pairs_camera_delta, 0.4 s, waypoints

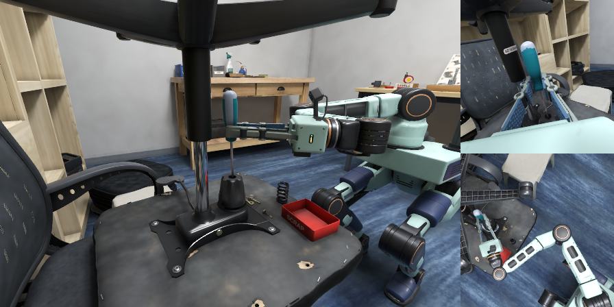R 15 -53 492, -99 -5 13, 14 -34 93, 21. Base. Camera 886, 0 -94 -33

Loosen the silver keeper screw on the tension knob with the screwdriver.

position x=-1 y=+2 z=+0 rotation rx=+0.1 ry=-2.9 rz=-0.8 grip=-21 | base forward=+0 left=+0 turn_left=+0.0
